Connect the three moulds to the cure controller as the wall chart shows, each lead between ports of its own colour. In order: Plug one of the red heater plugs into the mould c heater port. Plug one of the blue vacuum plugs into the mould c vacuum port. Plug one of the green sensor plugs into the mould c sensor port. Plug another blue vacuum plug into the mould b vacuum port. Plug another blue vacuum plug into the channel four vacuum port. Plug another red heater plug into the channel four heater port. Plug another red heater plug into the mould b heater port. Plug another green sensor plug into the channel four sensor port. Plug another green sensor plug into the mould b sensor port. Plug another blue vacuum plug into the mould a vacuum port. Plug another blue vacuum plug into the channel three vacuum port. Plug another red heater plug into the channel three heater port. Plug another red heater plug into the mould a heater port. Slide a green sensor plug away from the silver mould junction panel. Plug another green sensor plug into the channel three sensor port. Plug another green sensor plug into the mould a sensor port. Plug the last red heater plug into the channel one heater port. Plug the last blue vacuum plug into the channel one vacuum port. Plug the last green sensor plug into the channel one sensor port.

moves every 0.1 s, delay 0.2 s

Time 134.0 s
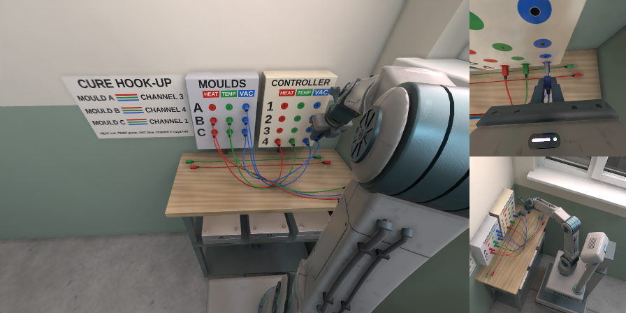C540 R575593391497587550600500505013e541522283

hold
hold
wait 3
R500499505502500500500
R499499510503501500500
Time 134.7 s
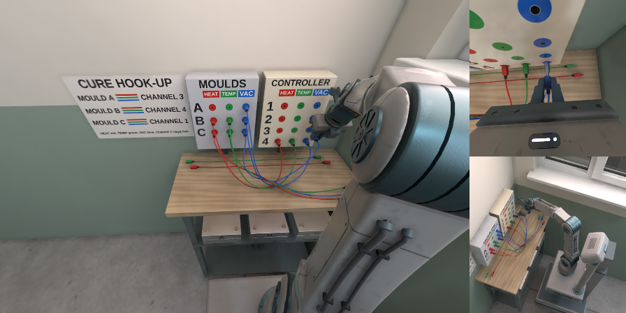C540 R575593390498587550600500505013e541522283

R499500515
R499500516
R499500517501500500500
R499500517
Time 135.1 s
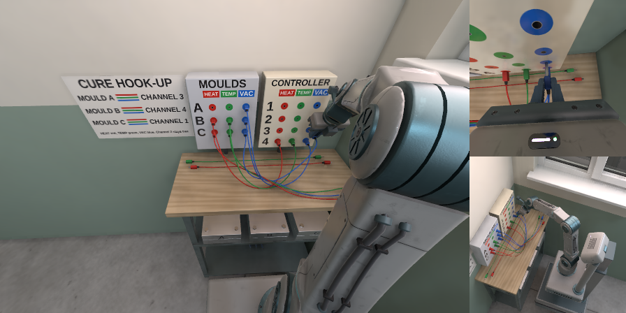C540 R575593396498585552600500504013e542523287

R500500518
R500500519
R500500517
hold
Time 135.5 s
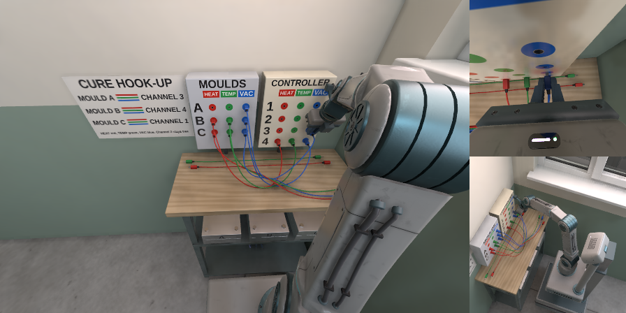C540 R575593401498585552600500504013e543524291

R500500505
R501500501
R501500500
R500500500
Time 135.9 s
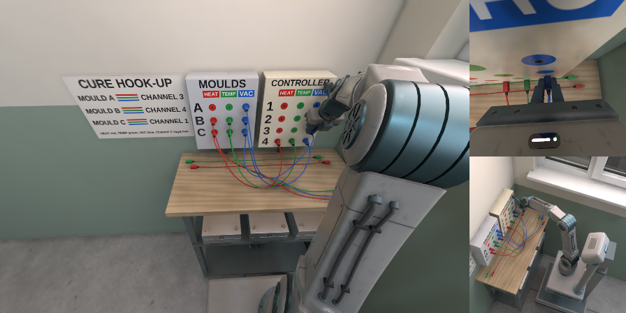C540 R575593402498586552600500504013e543524292

hold
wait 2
R500500500500500500540
R500500500500500500540
R500500500500500500540
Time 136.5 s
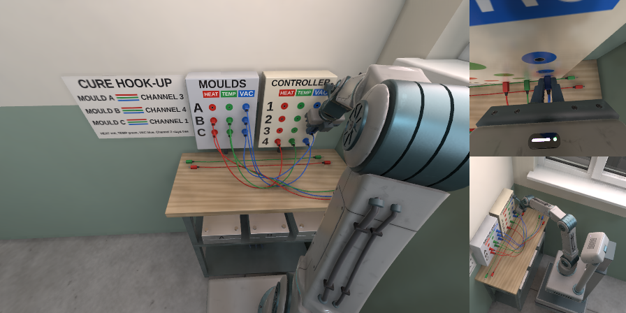C540 R575593401498585553600500504013e543524291

R500500500500500500517
hold
hold
R501493495
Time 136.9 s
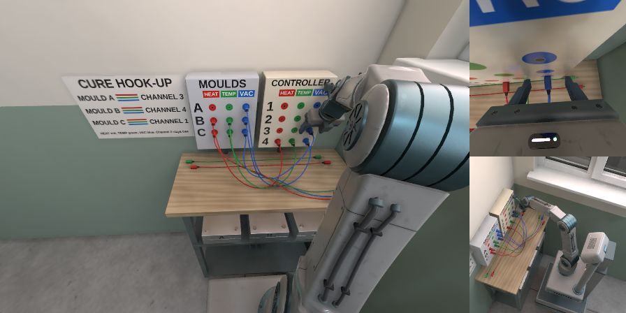C540 R575593401498585553600500504070e543524291

R502480486500501500500
R506468474497507500500
R510465464493516500500
R514467458490524501500
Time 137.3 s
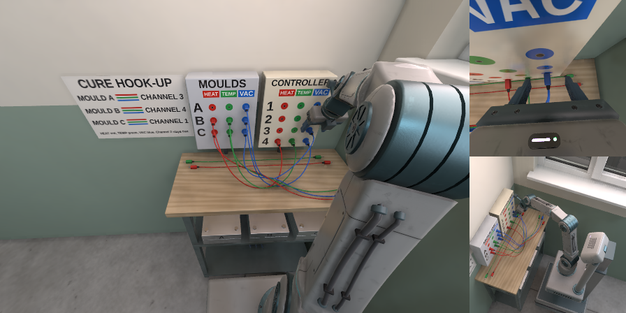C540 R575588398499585552600500503070e542523288

R516470456488528502500
R517475457488529503500
R517481460488529504500
R518493465490530504500
